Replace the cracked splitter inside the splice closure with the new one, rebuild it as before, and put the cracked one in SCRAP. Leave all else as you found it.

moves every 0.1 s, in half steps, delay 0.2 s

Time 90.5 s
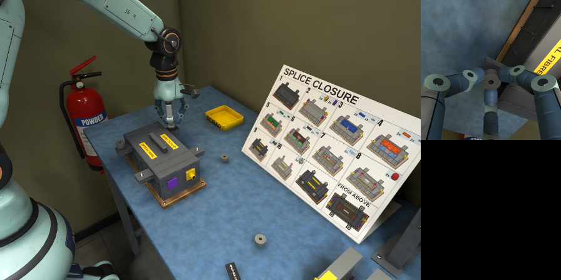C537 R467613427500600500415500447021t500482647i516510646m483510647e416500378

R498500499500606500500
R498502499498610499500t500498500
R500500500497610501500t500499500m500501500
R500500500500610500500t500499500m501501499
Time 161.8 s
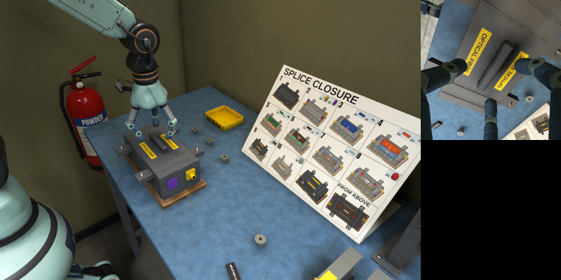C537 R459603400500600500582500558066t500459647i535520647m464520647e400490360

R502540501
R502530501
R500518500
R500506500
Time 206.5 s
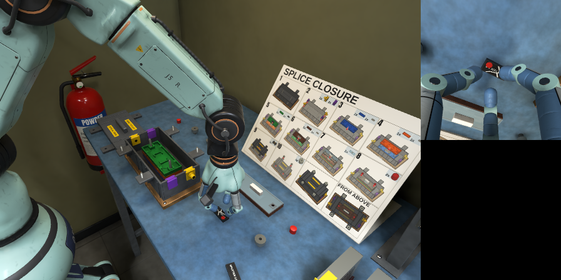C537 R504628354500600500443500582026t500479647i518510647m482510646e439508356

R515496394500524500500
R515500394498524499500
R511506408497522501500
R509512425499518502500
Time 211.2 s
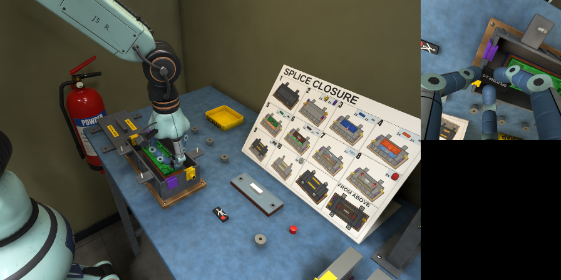C537 R473609377500600499451501587018t500478647i513505646m486506646e408492360

R459532571502492501500
R481554538502494501500
R493554515502496501500
R498540503502496501500
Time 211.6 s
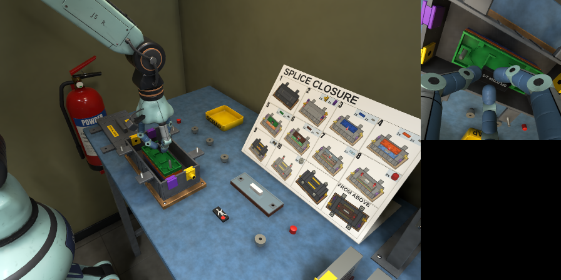C537 R461614398500600499444501583018t500478647i513505646m486506646e406492364

R499520502
R500508500
hold
hold
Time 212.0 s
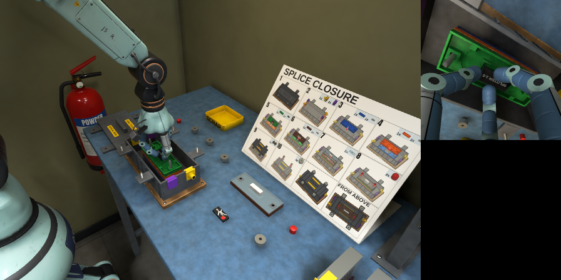C537 R461621399500600500442500582018t500478647i513505646m486506646e411494367

hold
R500500500500502500500
R498504499
R498508499
R500510500
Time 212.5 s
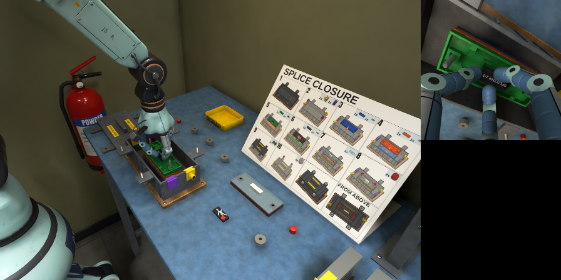C537 R461621399500600500443500582018t500478647i513505646m486506646e411494367

R500510500
R500508500
hold
R500500500
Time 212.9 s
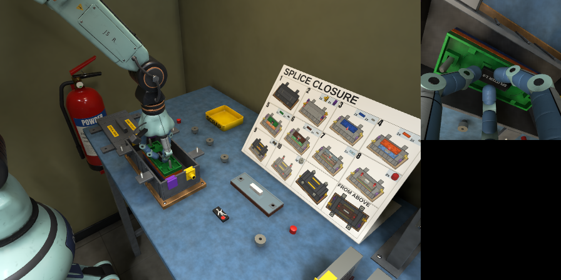C537 R461623399500600500443500582018t500478647i513505646m486506646e412495368

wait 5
Ri494500497m506499497
Ri498500499m502500499
R500496500i501501500m499501500
R500484500t500501500
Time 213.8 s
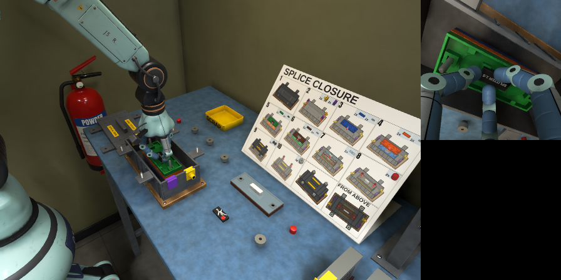C537 R461623399500600500443500582018t500478647i514505645m486505646e412495368

R500474500i501500500
R500470500i503502501m498502501
R500472500t500501500i503503501m498503501
R500482500i502503501
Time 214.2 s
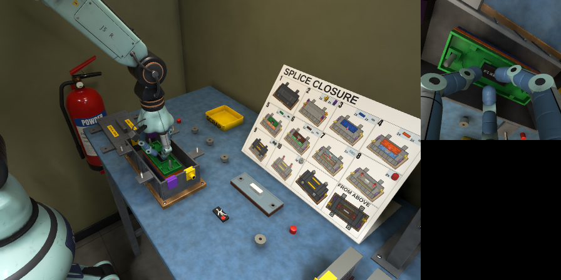C537 R461619399500600500443500582019t500479647i514506645m485506646e410494367

Rm499502500
Ri501502500
hold
R503496499500504500500t500494500i506504500m494504500
R511482498500516500500t500482500i516510500m484510500
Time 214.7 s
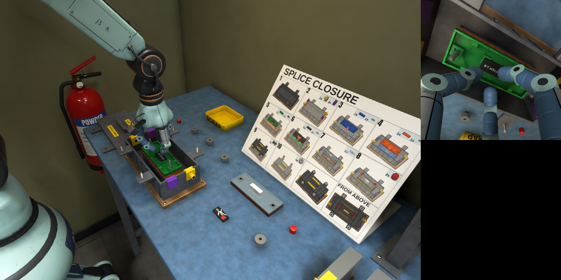C537 R461616399500600500443500582023t500480647i517509646m483509646e408493365

R526470493500530500500t500471500i525515500m474515500
R560474481500546500500t500473500i524514500m476514500
R592484471500556500500
R610496465500560500500
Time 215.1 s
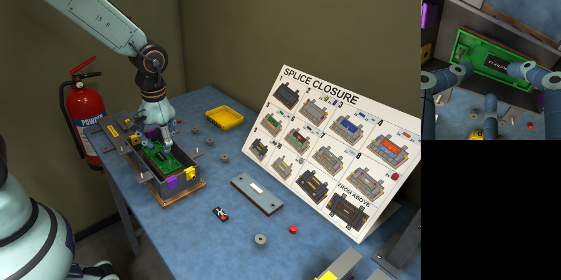C537 R463612398500600500453500589057t500462647i531518647m469518647e407493364

R615500464500562500500m497502500
R616500463498562499500
R614500463498562499500
R612502465498562499500
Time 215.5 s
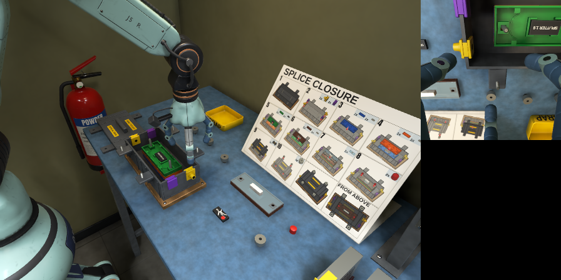C537 R486610391499600501497499600091t500446647i546527647m454527647e419498366

R611508467499560497500
R606530468499562497500
R592552471501560498500
R569562477500552500500
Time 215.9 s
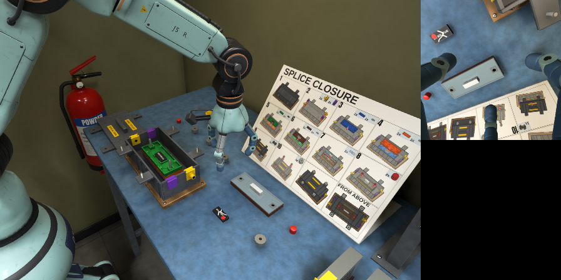C537 R508610384499600500538500593092t500446647i547527646m453527647e436508366

R551562483498542499500
R534546491499530497500
R520530494499520497500
R509514496
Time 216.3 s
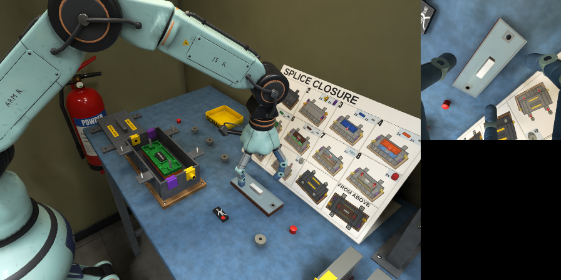C537 R527623377499600500575501566092t500446647i547527646m453527647e451522365

hold
hold
R499504502
R500524500
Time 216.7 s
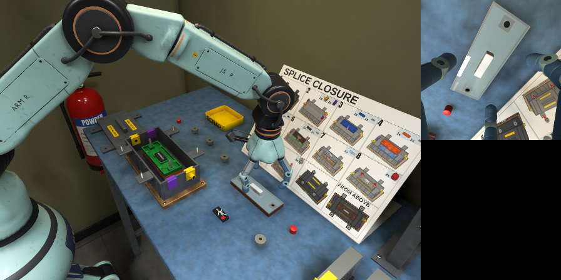C537 R530627376500600500581500559092t500446647i547527646m453527647e454525365

R500546500
R500548500
R502538501
R499522502
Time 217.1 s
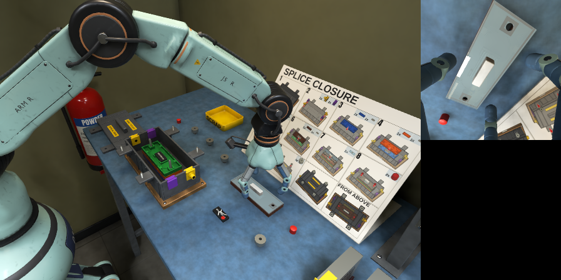C537 R530634376500600500581500559092t500446647i547527646m453527647e455527365

hold
hold
hold
Rt500515500i491494500m499501500
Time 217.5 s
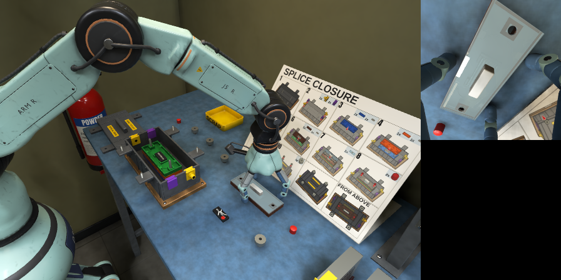C537 R530637376500600500581500559092t500446647i547527646m453527647e457529365

Rm511494500
Rt500515500i491495500
Rt500514498i491495499
Rt500516497i491493499
Rt500518496i491491498
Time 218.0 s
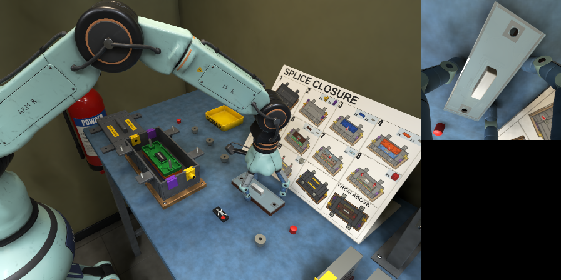C537 R530637376500600500581500559078t500457648i540524647m457526647e456529365

Rt500516496i493488498
Ri494486498m505494499
hold
hold
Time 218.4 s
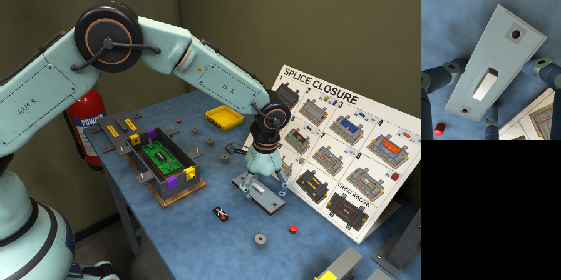C537 R530637376500600500581500559075t500459647i539526647m459527647e456529365

R500482500
R500460500
R500442500
R496434500
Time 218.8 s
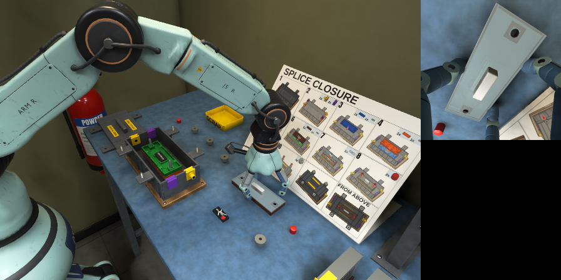C537 R530636376500600500581500559075t500459647i540524647m459527646e456529365

R492428502
R487428506
R476432511
R464444512
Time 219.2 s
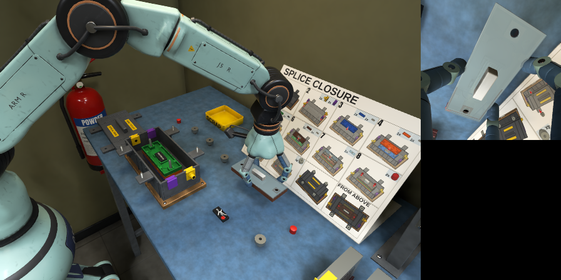C537 R529622376500600500581500559075t500459647i540524647m459527646e451522364

R448464519500502500500
R436484523
R430494524
R430496524
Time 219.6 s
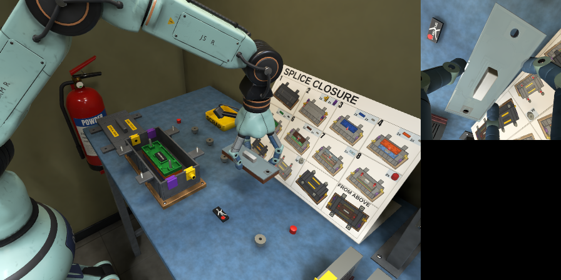C537 R521610380500600500581500559075t500459647i540524647m459527646e442513365

R429496526
R429496526
R429494526
R429494526
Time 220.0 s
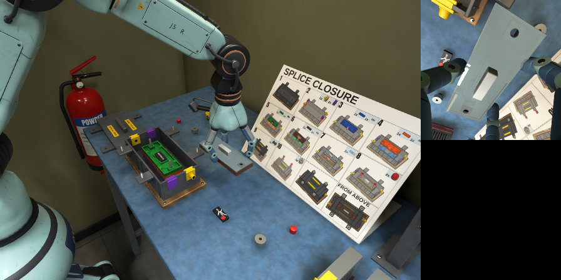C537 R506609385501600500581499559075t500459647i540524647m459527646e431504366

R429496526
R429496526
R430494524
R430494524501502503500
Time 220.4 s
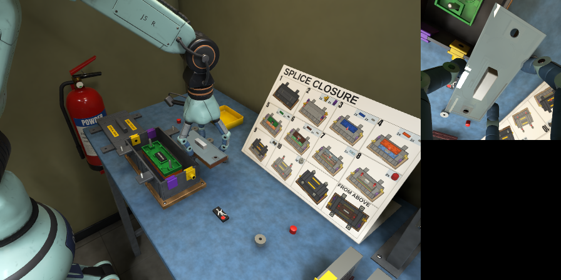C537 R490608391501600500581499559075t500459647i540524647m459527646e421498366

R429496526
R432496525
R436498523500500500500
R442504520
